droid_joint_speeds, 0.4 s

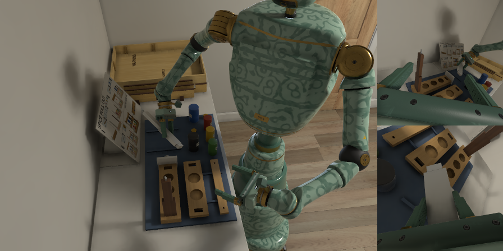R joints -41 39 15 100 104 -48 58, 251 -394 149, 55 44 -71, 80 0 61, 51. L joints 32 24 -42 76 -78 71 -110, 455 20 330, 0 -99 -11, -100 0 -1, 110. Torso joints 531. Base. Camera 1071 305 1250, -58 -41 -70, -55 84 -3

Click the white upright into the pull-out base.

[0.11, 0.00, 0.02, 0.22, -0.31, -0.12, -0.78, 0.62, 0.00, 0.00, 0.00, 0.00, 0.00, 0.00, 0.00, 0.00, 0.000, 0.000, 0.000, 0.000]
